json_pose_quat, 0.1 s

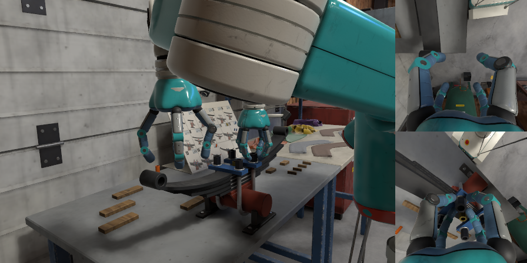R 383 17 172, 0 1 -100, 17 99 1, 30, tips 0 -22 123, 22 0 123, 0 21 123, -22 0 123. L 375 367 257, -1 -1 -100, -78 -63 1, 77, tips 0 45 123, 45 0 123, 0 -45 123, -45 0 123. Base. Camera 77 765 381, 54 -83 -17, -84 -54 -3
{"right": {"position": [0.383, 0.017, 0.172], "rotation": [0.003, -0.084, -0.996, -0.005], "gripper": 0.030, "thumb": [0.000, -0.022, 0.123], "index": [0.022, 0.000, 0.123], "middle": [0.000, 0.021, 0.123], "ring": [-0.022, 0.000, 0.123]}, "left": {"position": [0.375, 0.367, 0.257], "rotation": [0.004, 0.902, -0.433, -0.001], "gripper": 0.077, "thumb": [0.000, 0.045, 0.123], "index": [0.045, 0.000, 0.123], "middle": [0.000, -0.045, 0.123], "ring": [-0.045, 0.000, 0.123]}, "base": [0.000, 0.000, 0.000]}

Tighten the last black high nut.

{"right": {"rotation": [0.003, -0.085, -0.996, -0.005], "gripper": 0.023, "thumb": [0.000, -0.018, 0.123], "index": [0.018, 0.000, 0.123], "middle": [0.000, 0.018, 0.123], "ring": [-0.017, 0.000, 0.123]}, "left": {"position": [0.375, 0.367, 0.256]}}
